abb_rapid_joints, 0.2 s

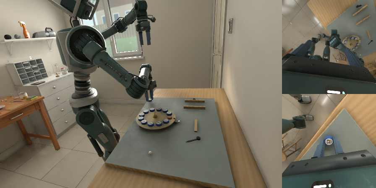R joints 37 33 -62 108 -133 97 -43, 375 -127 48, 0 -1 -100, 97 25 0, 28. L joints 109 0 -81 77 -74 103 -99, 410 -76 412, 0 0 -100, 0 -100 0, 110. Torso joints 472. Base. Camera 29 -1015 453, 29 89 -36, 93 -35 -13
T_ROB_R: MoveAbsJ [36.9,32.6,-62.2,107.9,-133.0,97.0,-42.6], vmax, fine, tool0;
T_ROB_R: g_MoveTo 28.4;
T_ROB_L: MoveAbsJ [108.6,-0.1,-80.8,77.1,-73.5,102.6,-99.4], vmax, fine, tool0;
T_ROB_L: g_MoveTo 110.0;
Set_torso [471.9];
Set_base [0.0,0.0,0.0];

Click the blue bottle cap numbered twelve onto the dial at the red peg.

T_ROB_R: MoveAbsJ [36.2,34.8,-57.5,111.9,-130.9,101.2,-31.5], vmax, fine, tool0;
T_ROB_R: g_MoveTo 0.0;
T_ROB_L: MoveAbsJ [108.5,-0.1,-80.8,77.1,-73.6,102.5,-99.3], vmax, fine, tool0;
Set_torso [472.8];
